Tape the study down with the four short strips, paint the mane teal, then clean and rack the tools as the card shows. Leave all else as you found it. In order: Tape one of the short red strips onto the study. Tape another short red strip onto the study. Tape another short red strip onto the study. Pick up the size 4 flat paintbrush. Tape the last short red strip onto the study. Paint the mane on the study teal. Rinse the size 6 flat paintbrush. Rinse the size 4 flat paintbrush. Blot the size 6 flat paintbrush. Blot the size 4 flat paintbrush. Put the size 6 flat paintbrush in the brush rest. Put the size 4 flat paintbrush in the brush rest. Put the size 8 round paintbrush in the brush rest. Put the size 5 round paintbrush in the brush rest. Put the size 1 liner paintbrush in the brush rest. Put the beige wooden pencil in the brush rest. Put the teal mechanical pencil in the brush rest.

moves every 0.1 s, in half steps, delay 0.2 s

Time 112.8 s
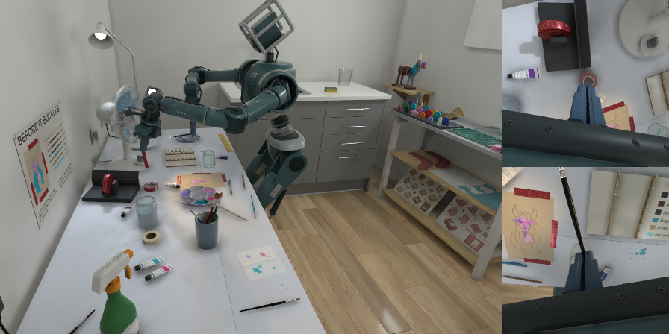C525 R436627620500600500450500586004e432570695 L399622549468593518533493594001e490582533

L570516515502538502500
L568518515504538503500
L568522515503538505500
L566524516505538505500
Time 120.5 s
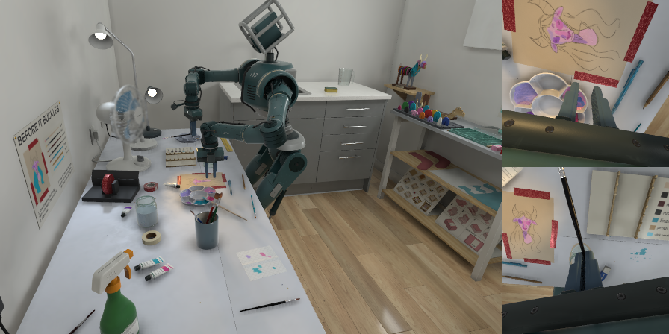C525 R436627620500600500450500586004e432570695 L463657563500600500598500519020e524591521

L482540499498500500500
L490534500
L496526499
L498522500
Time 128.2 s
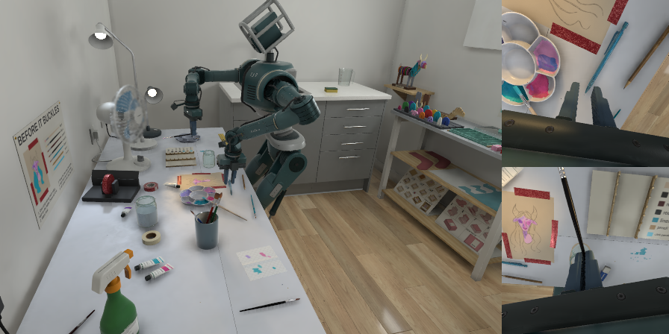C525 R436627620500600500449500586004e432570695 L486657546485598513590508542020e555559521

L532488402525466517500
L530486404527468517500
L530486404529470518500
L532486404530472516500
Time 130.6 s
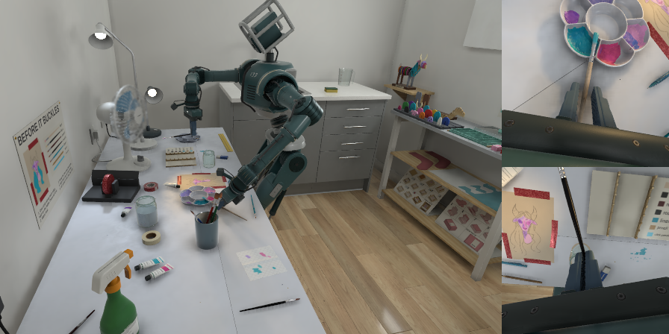C525 R436627620500600500449500586004e432570695 L477668518453582533558500582020e552568519

hold
hold
L500500500500500500480
hold
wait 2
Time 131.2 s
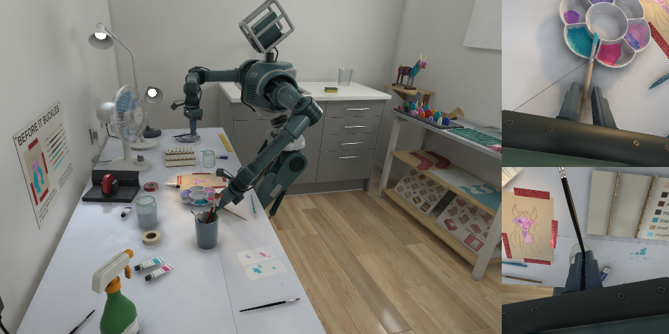C525 R436627620500600500450500586004e432570695 L477668518453582533558500582012e552568519

hold
hold
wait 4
L502478500
L502456500
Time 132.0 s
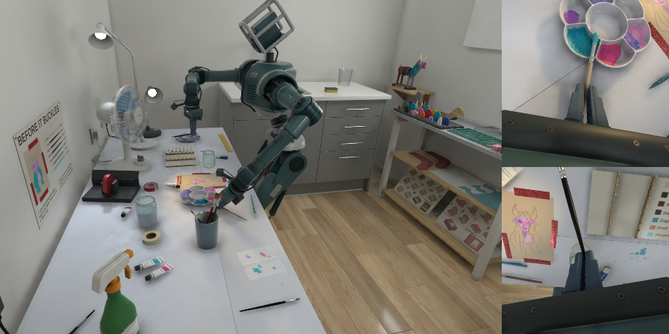C525 R436627620500600500450500586004e432570695 L477668518453582533558500582007e552568519

L502442498
L500438500
L500424500
L502414502
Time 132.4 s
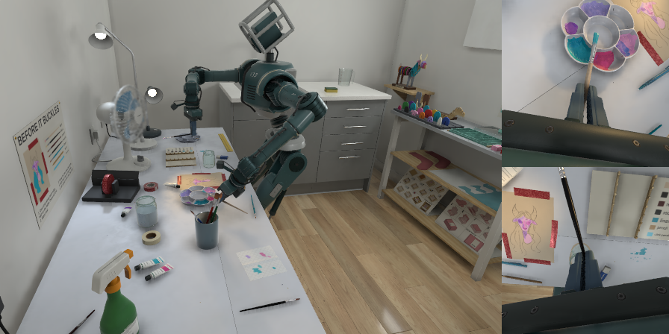C525 R436627620500600500450500586004e432570695 L477657518453582533557500582007e557563521

L502440500
L500478500
L498500500500500500500
hold
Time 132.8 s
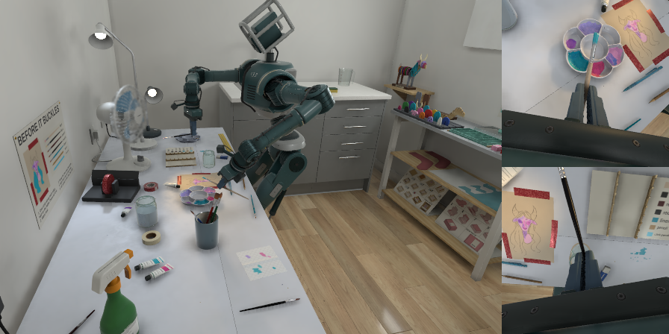C525 R436627620500600500449500586004e432570695 L477644518453582533557500582007e563559523

L500500502
hold
B499498500
B498494500
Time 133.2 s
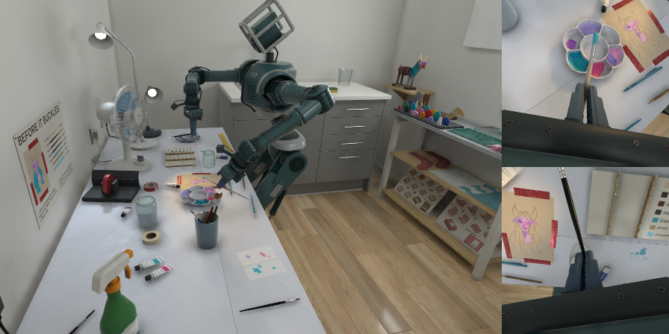C525 R436627620500600500449500586004e432570695 L477645518453582533557500582007e562558523

B497489500
B497485500
B496481500
B494477500
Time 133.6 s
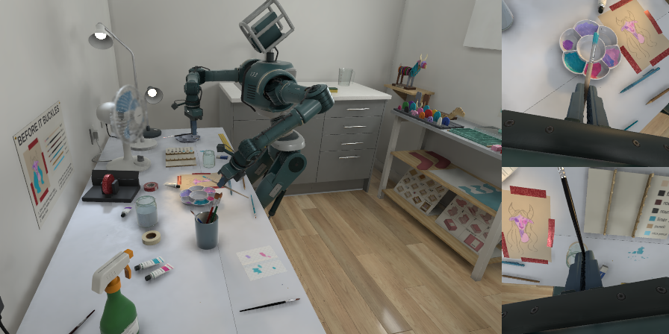C525 R436627624500600500450500586004e432570699 L477645522453582533557500582007e563558527

B493473500
B493470500
B492467501
B491465501
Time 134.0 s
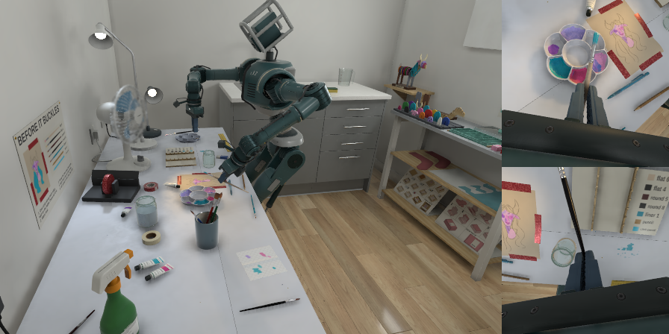C525 R436627636500600500449500586004e433570710 L478645534453582533557500582007e563559538

B491463500
B491462500
B491461500
B490461500
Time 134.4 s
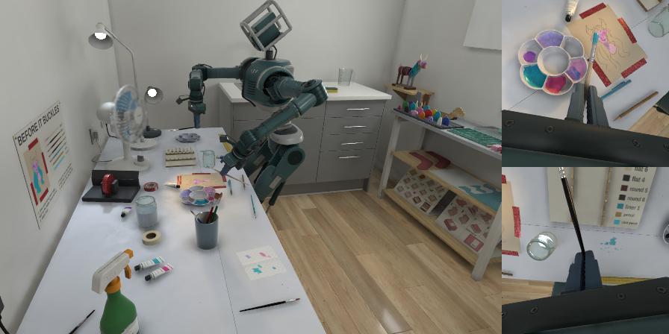C525 R437627651500600500449500586004e433570726 L478645549453582533557500582007e563558554

B490462500
B491463501
B491464501
B492465500
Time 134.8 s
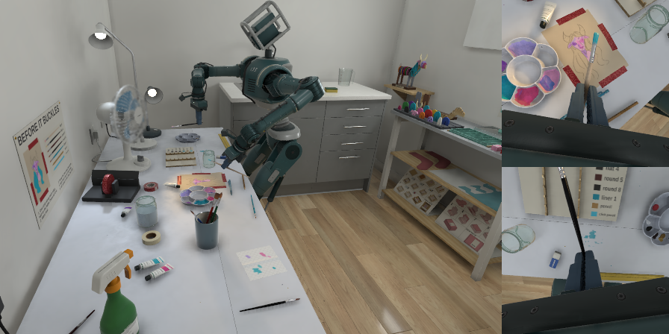C525 R437627668500600500449500586004e433570743 L478645566453582532557500582007e564558571

B492468500
B493471500
B493474500
B494478500
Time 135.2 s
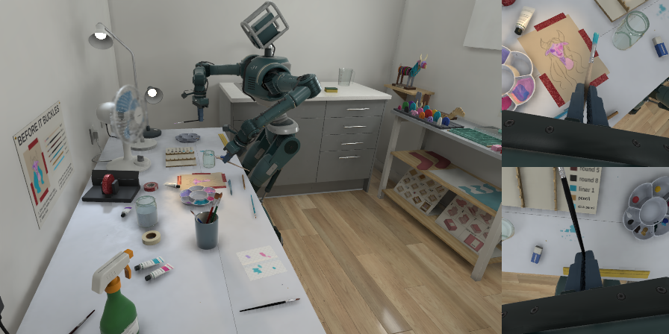C525 R437627682500600500449500586004e433570757 L479645580453582532557500582007e564558585

B496482500
B497486500
B498490500
hold
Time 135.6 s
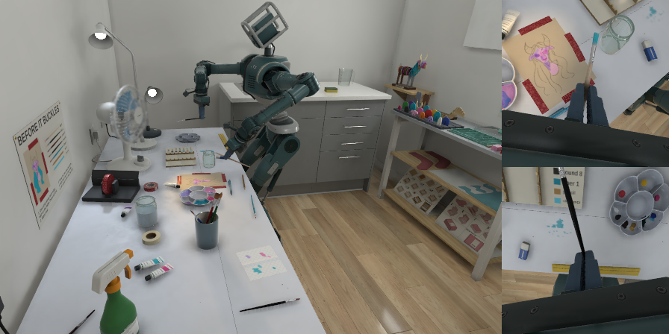C525 R437627691500600500449500586004e433570765 L479645589453582532557500582007e564558594

hold
hold
hold
hold
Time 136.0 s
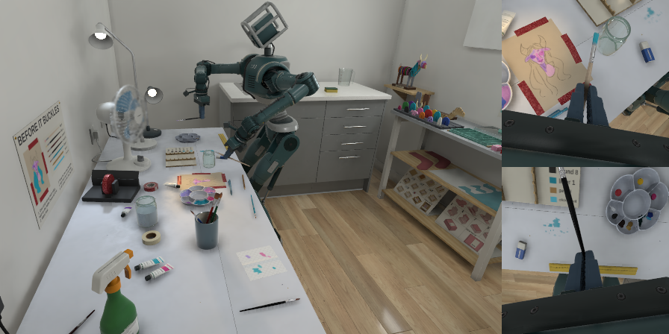C525 R437627691500600500449500586004e433570766 L479645590453582532557500582007e564558595

R503496454483520491500 L494504464473500501500
R506492405467542480500 L489506427445502500500
R508488383461550470500 L486504410433502500500
R508486383461550468500 L484502412433502498500
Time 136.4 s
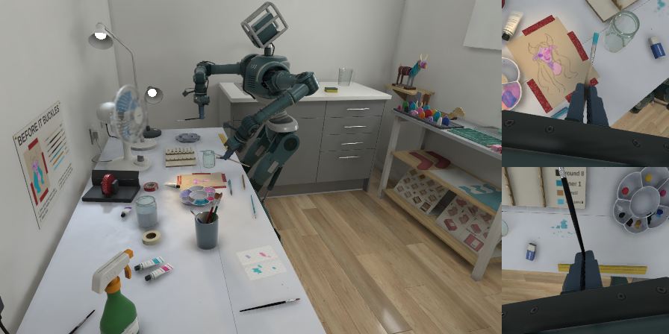C525 R438627682506599488462513592004e434573763 L478645583453586517558516580007e564557595

R507486389464546467500 L485500416438502494500
R505486395465544467500 L487498418440502493500
R506486393466542463500 L489498417439502491500
R507482387467542459500 L490494415435500488500
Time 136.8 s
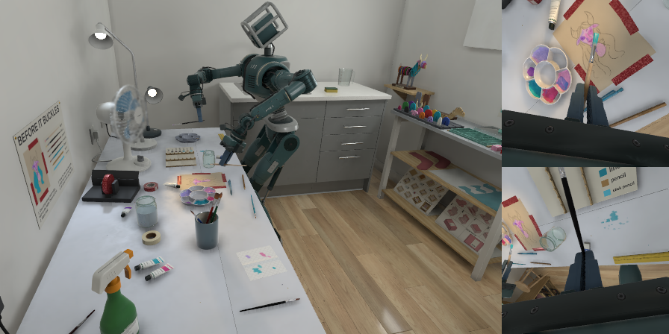C525 R439624659520589460501541591004e437581755 L475645565456587479561547564007e560556594

R505482385468542455500 L488494410436498484500
R503482387468542451500 L486490410434498482500
R501486419478530463500 L488490412435498480500
R501494464489514484500 L490488415437496476500
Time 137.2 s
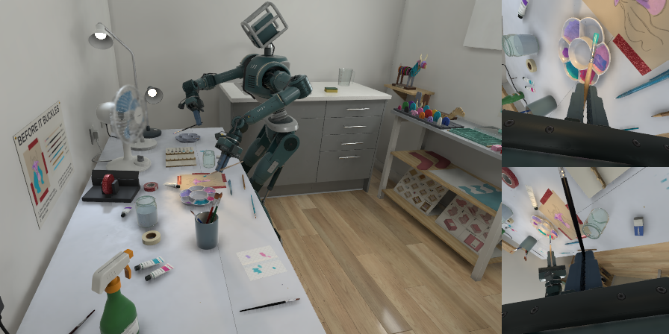C525 R440621636530569434541553574004e443589744 L472644547464573442568563538007e554564591

L492488415440492474500
L493488419440490472500
L494492444455492477500
L499496475
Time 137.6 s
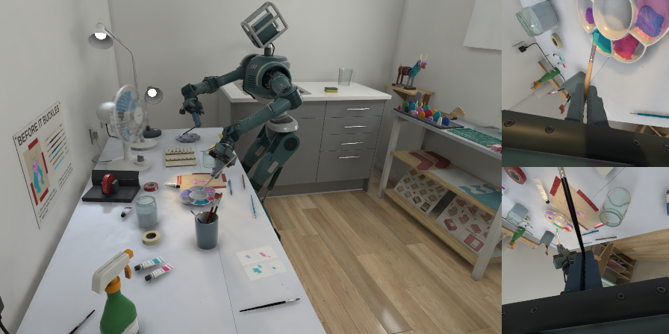C525 R441620632530563429550553569004e445591742 L470642530478547415579560512007e545576590

hold
hold
hold
hold
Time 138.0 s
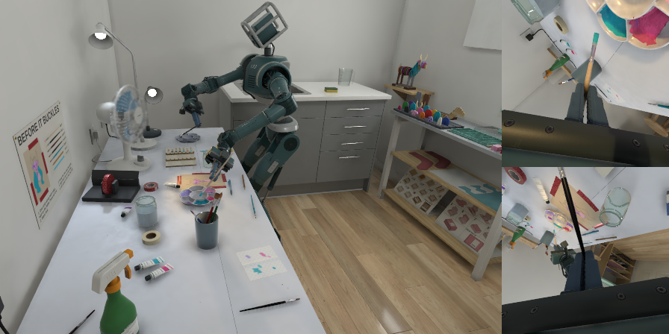C525 R441620632530564429550553569004e445591742 L469641527481540410581557509007e542579590

L496526497
L493548497
L492550499
L496530499
L500514500
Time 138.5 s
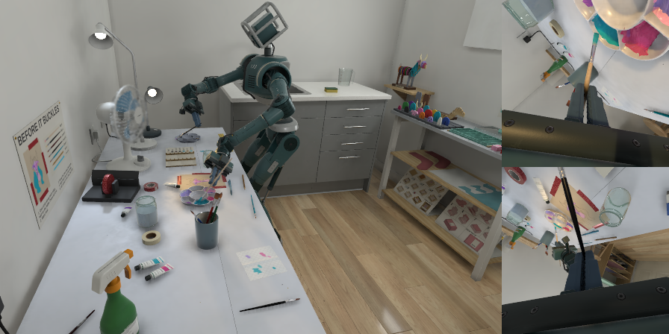C525 R441620631530564429550553569004e445591742 L468649526481540410582557509007e539584591

hold
hold
hold
hold
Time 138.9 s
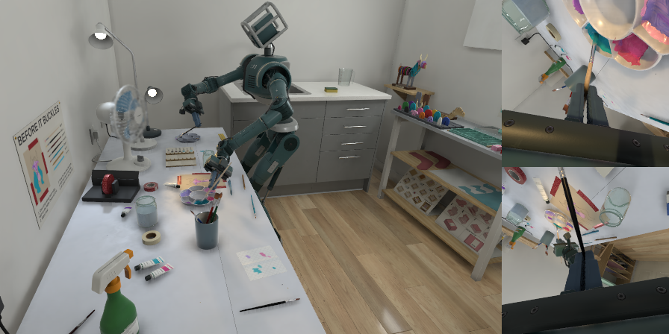C525 R441620632530564429550553569004e445591742 L468651526481540410582557509007e538585591

hold
hold
hold
L502500500
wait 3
L500502500
L498504500
hold
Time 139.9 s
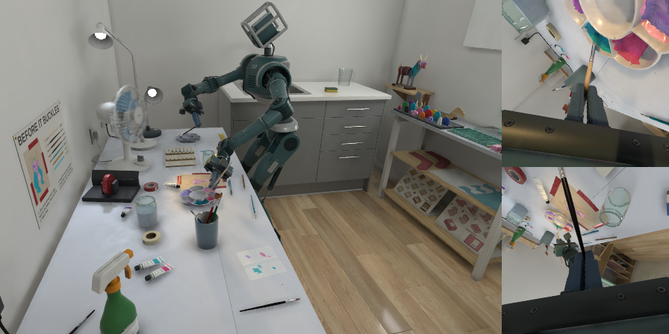C525 R441620632530564429550553569004e445591742 L469651526481540410582557509007e539585591

hold
hold
hold
hold
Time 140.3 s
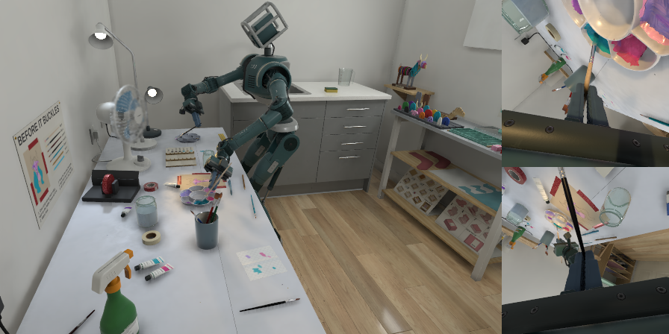C525 R441620632530564429550553569004e445591742 L468651526481540410581557509007e538585591

hold
hold
hold
hold
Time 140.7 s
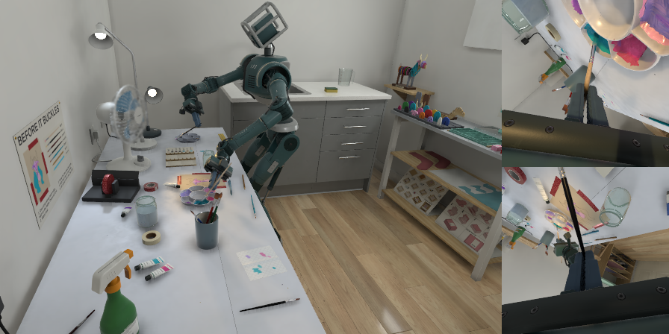C525 R441620632530564429550553569004e445591742 L468651526481540410582557509007e538585591

L500502500
L500504500
L500506500
R500500500
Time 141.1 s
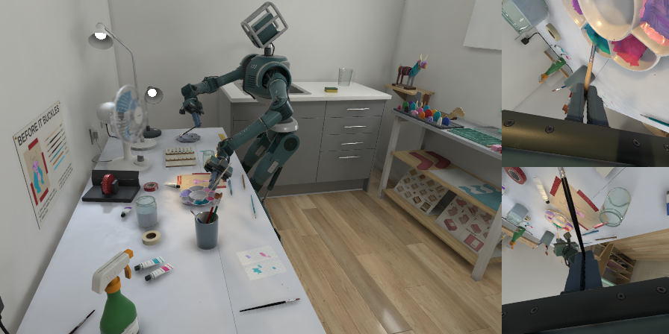C525 R441620632530564429550553569004e445591742 L468651526481540410581558509007e538585591

hold
hold
hold
L500504500
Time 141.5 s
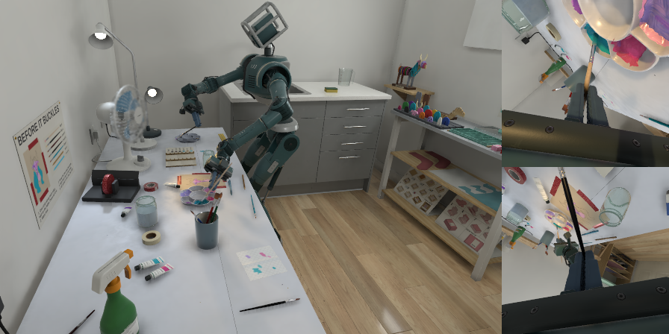C525 R441620632530564429550553569004e445591742 L468651526481540410581558508007e538586591

hold
hold
hold
L500474500
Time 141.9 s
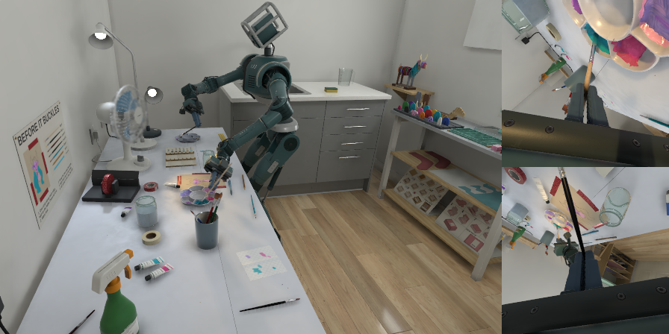C525 R441620632530564429550553569004e445591742 L468651526481540410581558508007e538586591

L500448508
L496456542
L492488584
L490506606
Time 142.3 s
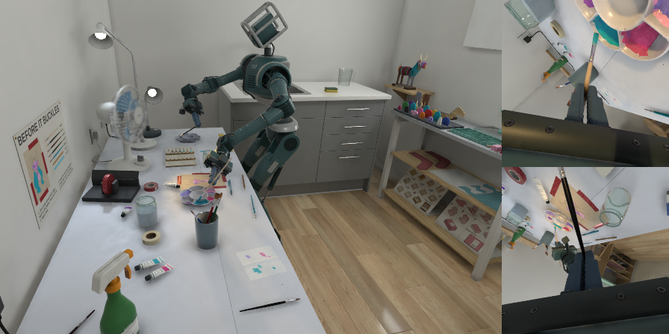C525 R441620632530564429550553569004e445591742 L468644530481540410581557509007e541581590

L490508608
L490506608
L488508610
L489508610498500498500
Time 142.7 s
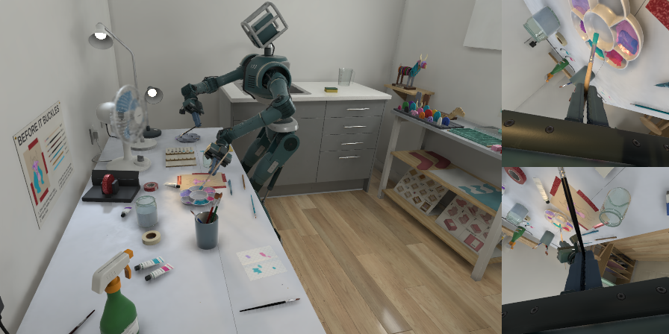C525 R441620632530564429550553569004e445591742 L466645552481540410581558509007e540584591

L491510602
L502522565
L514532525
L517534505
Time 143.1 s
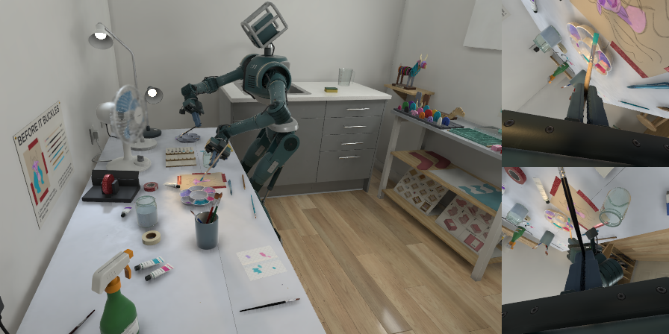C525 R441620632530564429550553569004e445591742 L464647572481540410582557508007e535591593

L518524503
L528512505
L544508506
L550506505
